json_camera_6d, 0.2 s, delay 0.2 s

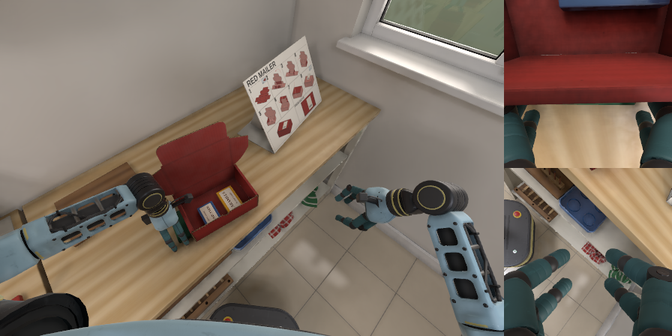R 256 113 612, -47 25 84, 10 -94 34, 36, tips 19 -26 131, 19 26 131, -19 27 131, -19 -27 131. L -247 185 693, 0 59 81, 51 69 -51, 112, tips 19 64 131, 19 -64 131, -19 -64 131, -19 64 131. Base. Head 6 54. Camera 689, 0 -59 -81
{"right": {"position": [0.256, 0.113, 0.612], "rotation": [-0.876, -0.245, -0.415, 0.102, -0.936, 0.338], "gripper": 0.036, "thumb": [0.019, -0.026, 0.131], "index": [0.019, 0.026, 0.131], "middle": [-0.019, 0.027, 0.131], "ring": [-0.019, -0.027, 0.131]}, "left": {"position": [-0.247, 0.185, 0.693], "rotation": [0.860, -0.413, 0.301, 0.511, 0.693, -0.509], "gripper": 0.112, "thumb": [0.019, 0.064, 0.131], "index": [0.019, -0.064, 0.131], "middle": [-0.019, -0.064, 0.131], "ring": [-0.019, 0.064, 0.131]}, "base": [0.000, 0.000, 0.000], "head": [0.102, 0.940]}

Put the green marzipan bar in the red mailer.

{"right": {"position": [0.256, 0.113, 0.612], "rotation": [-0.876, -0.245, -0.415, 0.102, -0.936, 0.338], "gripper": 0.036, "thumb": [0.019, -0.026, 0.131], "index": [0.019, 0.026, 0.131], "middle": [-0.019, 0.026, 0.132], "ring": [-0.019, -0.026, 0.131]}, "left": {"position": [-0.247, 0.188, 0.696], "rotation": [0.860, -0.413, 0.300, 0.510, 0.695, -0.507], "gripper": 0.109, "thumb": [0.019, 0.061, 0.131], "index": [0.019, -0.061, 0.131], "middle": [-0.019, -0.061, 0.131], "ring": [-0.019, 0.061, 0.131]}, "base": [0.000, 0.000, 0.001], "head": [0.102, 0.940]}
